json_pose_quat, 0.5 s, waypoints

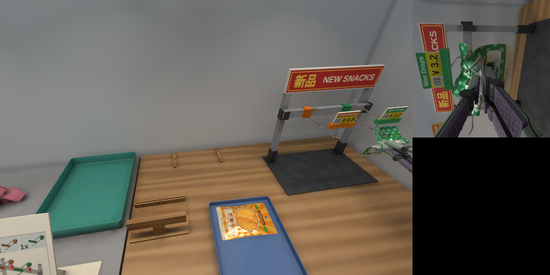R 782 -466 1014, 95 31 -8, -8 -3 -100, 4. Base. Head 9 33. Camera 244 13 1350, 83 12 -55, 15 -99 0
{"arm": {"position": [0.782, -0.466, 1.014], "rotation": [0.549, -0.596, 0.430, -0.398], "gripper": 0.004}, "base": [0.000, 0.000, 0.000], "head": [0.150, 0.581]}

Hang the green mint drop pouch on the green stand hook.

{"arm": {"position": [0.784, -0.466, 1.012], "rotation": [0.553, -0.596, 0.429, -0.393], "gripper": 0.006}, "head": [0.152, 0.580]}
